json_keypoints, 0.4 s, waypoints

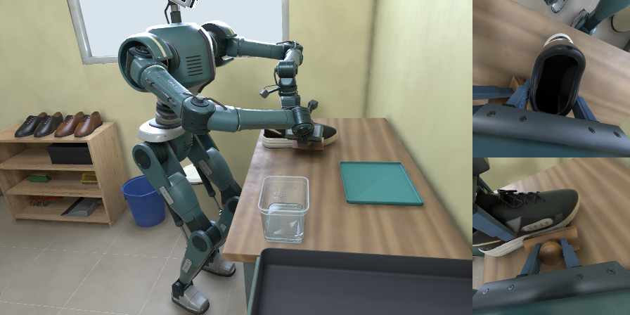R 506 27 50, -13 76 -64, 99 15 -3, 37. L 409 86 75, -1 1 -100, -43 90 1, 69. Base. Camera 853 -1054 517, -46 78 -42, 87 48 -7
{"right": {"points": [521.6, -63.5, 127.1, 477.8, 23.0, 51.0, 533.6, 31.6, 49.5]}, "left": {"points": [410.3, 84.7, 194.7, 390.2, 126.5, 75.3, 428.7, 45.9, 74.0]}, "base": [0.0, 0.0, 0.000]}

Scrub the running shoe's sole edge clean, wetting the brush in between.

{"right": {"points": [519.3, -61.5, 125.0, 492.2, 27.6, 48.6, 511.9, 30.8, 48.0]}, "left": {"points": [410.7, 84.3, 193.8, 392.4, 122.2, 74.2, 427.3, 48.7, 73.3]}, "base": [0.0, -0.1, 0.000]}
